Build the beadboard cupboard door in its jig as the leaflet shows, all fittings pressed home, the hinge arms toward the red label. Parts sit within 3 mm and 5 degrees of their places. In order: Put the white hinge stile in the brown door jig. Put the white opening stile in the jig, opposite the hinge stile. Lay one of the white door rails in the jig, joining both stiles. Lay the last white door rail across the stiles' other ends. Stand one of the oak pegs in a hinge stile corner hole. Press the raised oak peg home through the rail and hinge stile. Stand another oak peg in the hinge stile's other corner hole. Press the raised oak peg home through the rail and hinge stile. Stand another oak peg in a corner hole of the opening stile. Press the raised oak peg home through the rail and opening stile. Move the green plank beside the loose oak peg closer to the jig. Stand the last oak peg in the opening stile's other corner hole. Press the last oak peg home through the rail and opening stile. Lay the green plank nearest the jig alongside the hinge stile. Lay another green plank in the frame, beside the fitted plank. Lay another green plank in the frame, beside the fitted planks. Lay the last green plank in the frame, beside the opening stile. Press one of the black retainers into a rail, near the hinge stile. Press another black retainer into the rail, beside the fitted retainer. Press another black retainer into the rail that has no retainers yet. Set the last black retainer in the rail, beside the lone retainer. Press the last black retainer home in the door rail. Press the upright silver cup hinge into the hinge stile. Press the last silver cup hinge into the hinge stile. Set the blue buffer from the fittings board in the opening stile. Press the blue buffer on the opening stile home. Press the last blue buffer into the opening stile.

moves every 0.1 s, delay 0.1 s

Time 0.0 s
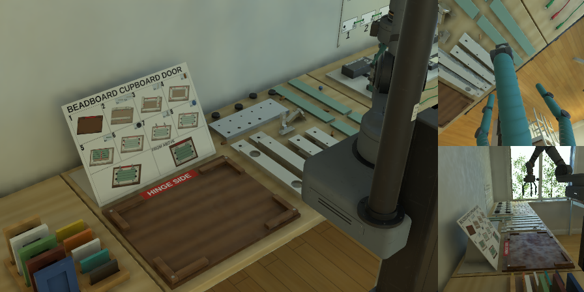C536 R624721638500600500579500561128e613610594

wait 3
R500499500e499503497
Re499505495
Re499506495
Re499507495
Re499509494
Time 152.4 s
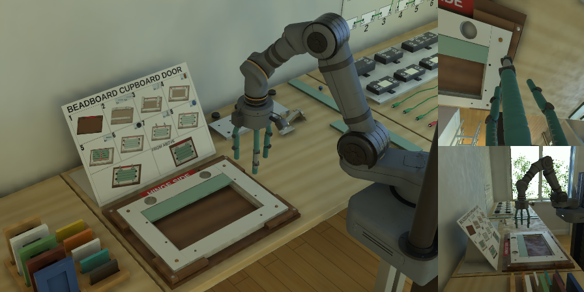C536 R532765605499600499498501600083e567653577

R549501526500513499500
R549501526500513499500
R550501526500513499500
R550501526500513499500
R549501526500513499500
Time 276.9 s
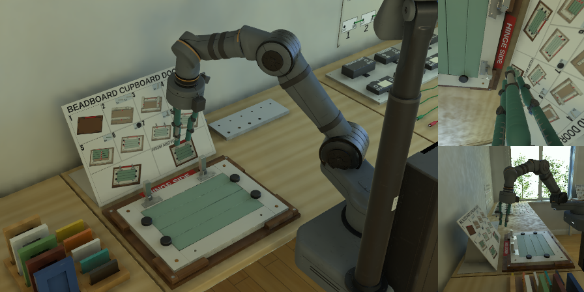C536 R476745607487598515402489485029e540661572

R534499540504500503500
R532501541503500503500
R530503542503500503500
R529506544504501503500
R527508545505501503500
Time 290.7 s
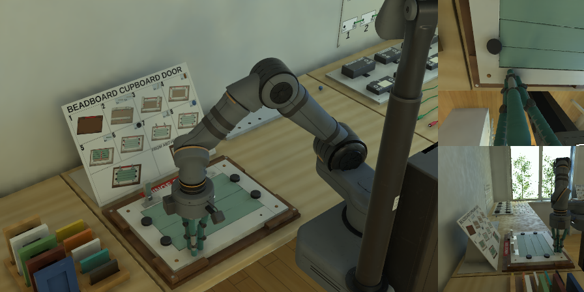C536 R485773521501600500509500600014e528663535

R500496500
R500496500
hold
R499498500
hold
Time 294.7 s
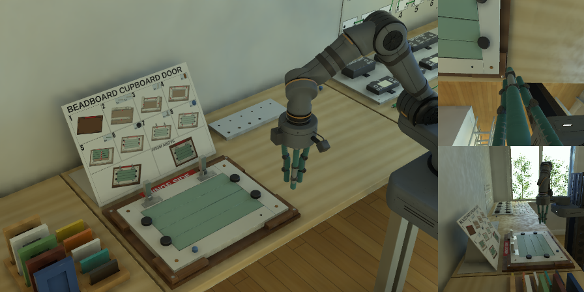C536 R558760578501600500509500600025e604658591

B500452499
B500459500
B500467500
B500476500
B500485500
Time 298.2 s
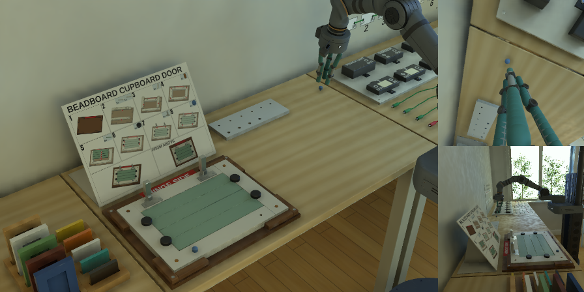C536 R596768732489599512598509515022e636683674

R499515511502503501500
R497510502
R499503500501500500500
hold
hold
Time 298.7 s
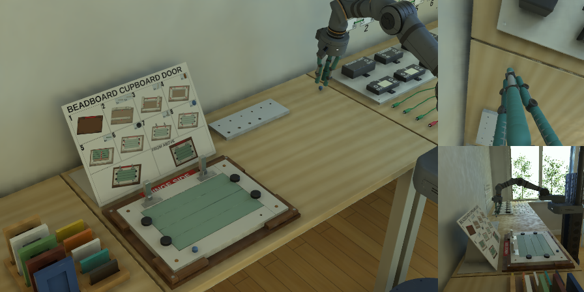C536 R595772733489598514599509514022e635686675

R500506501
R501512503
R500514503
R499512502
R499507500
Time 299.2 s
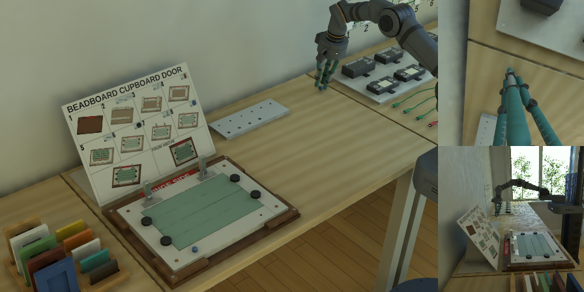C536 R595777734489598514599509514022e634689677

hold
R500500500
hold
R500500500500500500487
hold
hold
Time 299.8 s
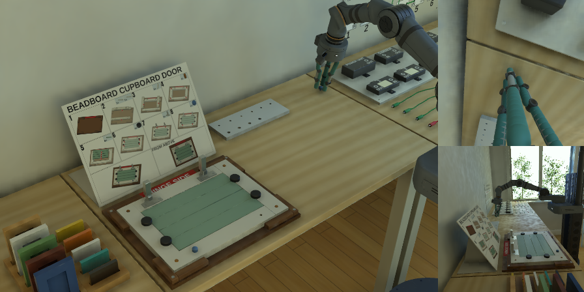C536 R595778734489598514599509514018e634689677

hold
hold
R500500500500500500494
hold
hold
R499490499
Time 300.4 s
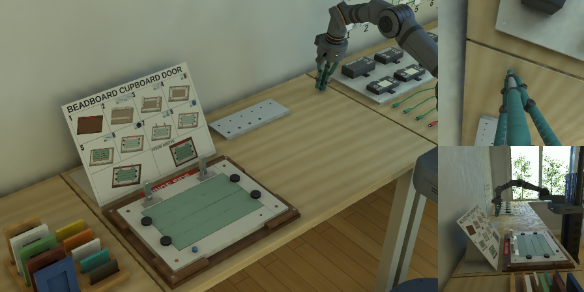C536 R595778734489598514599509514014e634689677

R498480496500498500500
R494481481500494499500e502485489
R489489466499490499500
R484493455499487499500
R482495449498486498500
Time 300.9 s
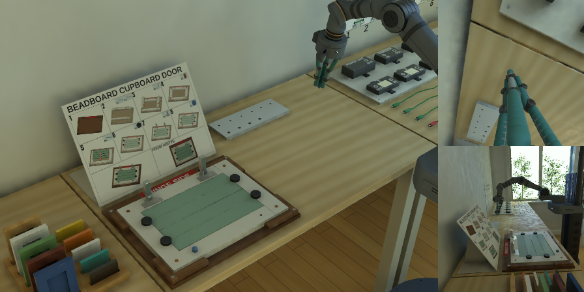C536 R590770721488598513596508528014e635680669

R482496447498486498500
R482496447499487499500
R482496448499488499500
R482497447498489499500
R481497447498489499500
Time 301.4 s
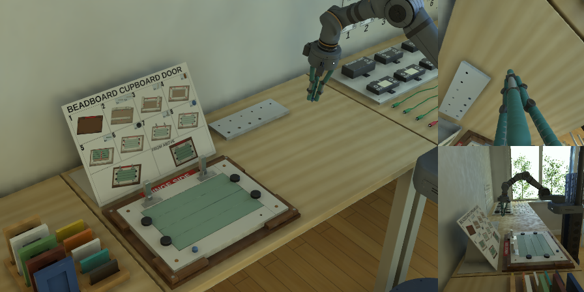C536 R580768692488599509586507550014e631670654

R482497448499489499500
R482497447499490499500
R481497447498490499500
R481497448498490499500
R482497448499490500500
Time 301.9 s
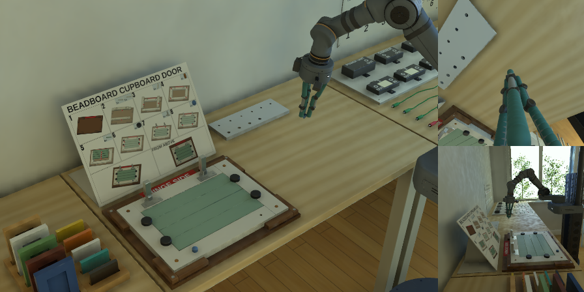C536 R568766661488599504574506567014e626666641

R482497447499490500500
R482497447499490500500
R481498448499490500500
R481498448499490500500e489503477
R482497447499490500500
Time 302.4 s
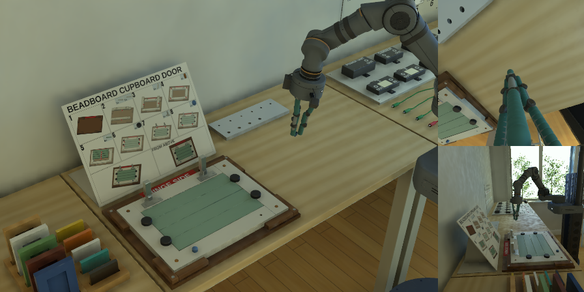C536 R558765635487599501561507579014e619665627

R482498447499490500500
R481498447499490501500
R481498448500490501500
R482498448500489501500
R482498448499489501500
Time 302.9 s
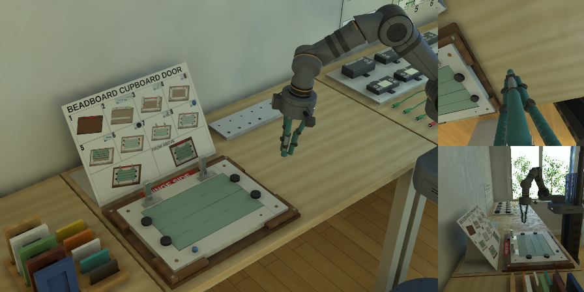C536 R548764607487599499545507589014e611666613

R481499448499489501500
R481499448499489501500
R481499447499488501500
R481499447499488501500
R482499448500487501500
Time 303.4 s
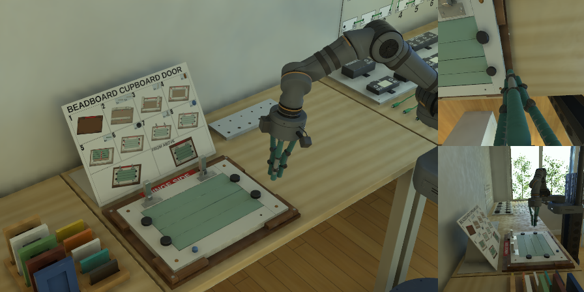C536 R536763575487599494522509597014e600671597

R482500449500486502500
R482501451499486502500
R485504458499488502500
R491510474499492502500
R496515491
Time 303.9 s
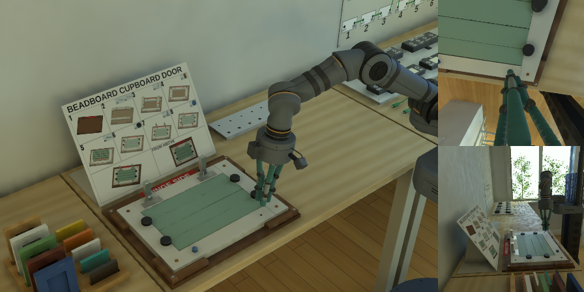C536 R528766554486599491501509600014e592678582

R499511500
hold
R500500500500500500500
hold
R500500500
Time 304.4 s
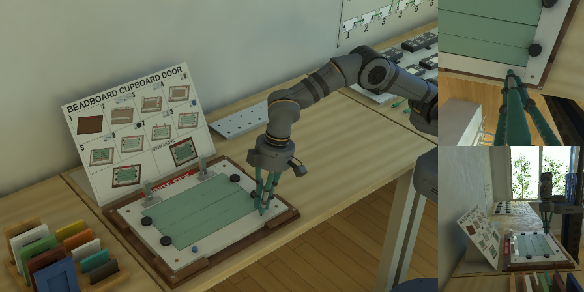C536 R528768555486599490501510600014e591679583

R501501500501500501500
R501502500502500502500
R500504500
R500505500
R500506500
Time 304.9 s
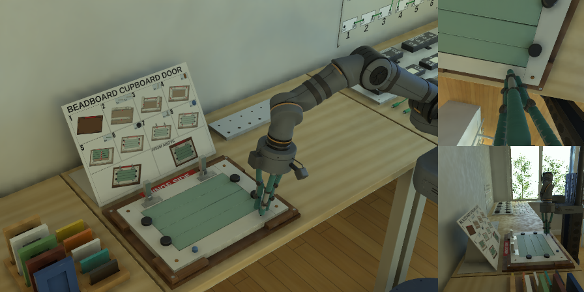C536 R529770555484598492501508600014e592679582

R500505500
R500503500
hold
hold
R500503500
R500506500
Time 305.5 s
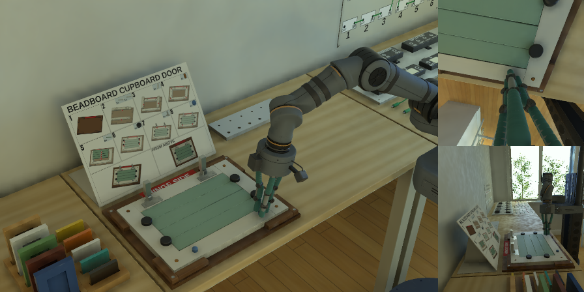C536 R529771555484598492501508600014e591680582

R500507500
R500509500
hold
R500509500
hold
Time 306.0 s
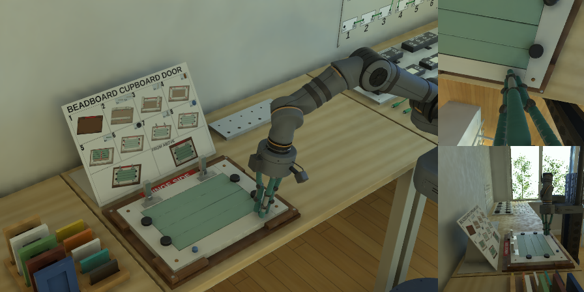C536 R529772555484598492501508600014e592680582

hold
R500505500
R500501500
R500497500
R500494500
hold
